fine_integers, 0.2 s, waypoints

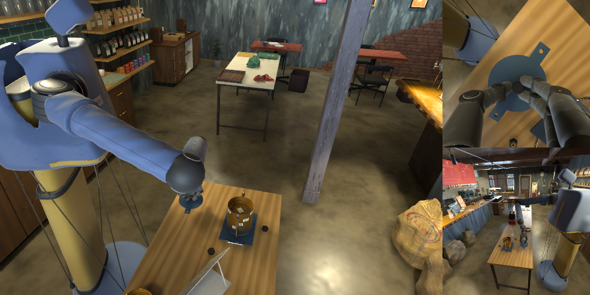R 537 -87 135, -4 12 -99, 94 34 0, 11, tips 0 -18 176, 15 17 178, -15 15 177. Base. Camera 585 -1206 1146, 8 84 -53, 100 -8 3
53698,-8740,13539,-17438,-24880,-1149,1127,0,-1801,17635,1517,1663,17834,-1517,1489,17712,0,0,0

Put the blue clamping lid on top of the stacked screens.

57265,-10252,17515,-17759,-24646,-1175,0,0,83,16840,1517,-115,17139,-1517,215,17218,-7,-8,0
